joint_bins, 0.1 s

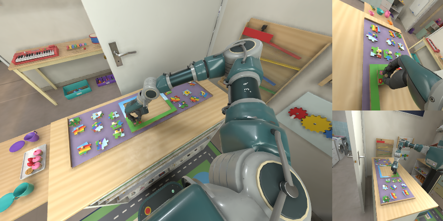R joints 103 52 -122 113 90 -31 3, 485 -81 43, -5 1 -100, 55 84 -2, 4, tips 15 36 124, 24 56 126, 6 55 125, -10 40 62, -21 40 56. Torso joints 622. Base. Camera 118 -43 540, 53 -33 -78, -53 -85 0

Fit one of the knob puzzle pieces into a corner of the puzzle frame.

127 128 128 128 128 128 128 0 128 128 128 128 128 128 128 128 128 128 128 128 128 128 128 128 128 128 128
